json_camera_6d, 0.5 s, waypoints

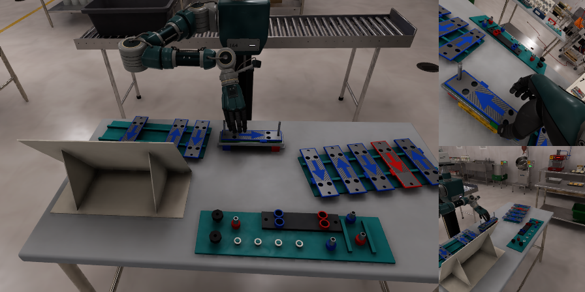R 78 -85 1067, 16 74 66, 9 65 -75, 67, tips 15 6 124, 21 88 125, 4 88 125, -13 88 122, -27 90 109. Base. Camera 751, -4 -75 -66
{"arm": {"position": [0.078, -0.085, 1.067], "rotation": [0.983, -0.179, -0.042, 0.087, 0.653, -0.753], "gripper": 0.067, "thumb": [0.015, 0.006, 0.124], "index": [0.021, 0.088, 0.125], "middle": [0.004, 0.088, 0.125], "ring": [-0.013, 0.088, 0.122], "little": [-0.027, 0.090, 0.109]}, "base": [0.000, 0.000, 0.000]}

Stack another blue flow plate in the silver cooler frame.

{"arm": {"position": [-0.038, -0.120, 1.061], "rotation": [0.892, -0.397, 0.217, 0.429, 0.589, -0.685], "gripper": 0.067, "thumb": [0.015, 0.005, 0.124], "index": [0.021, 0.088, 0.125], "middle": [0.004, 0.088, 0.126], "ring": [-0.013, 0.088, 0.122], "little": [-0.027, 0.090, 0.109]}, "base": [0.000, 0.000, 0.001]}
